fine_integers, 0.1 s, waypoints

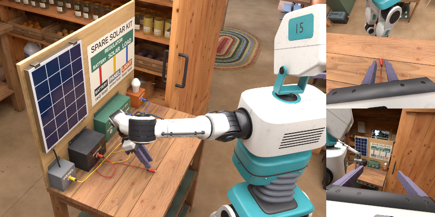R 275 -281 441, 44 88 -15, 89 -45 0, 128. L 234 459 57, -21 -47 -86, -91 41 0, 30. Base. Camera -689 736 1061, 76 -27 -59, -28 -96 7
27474,-28138,44080,-16761,-10331,-14458,12800,23449,45929,5742,14428,-22355,3962,2956,0,0,0

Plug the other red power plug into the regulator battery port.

27492,-28110,44084,-16763,-10333,-14456,12800,23082,45036,3303,14535,-22288,4015,2956,13,-10,-2
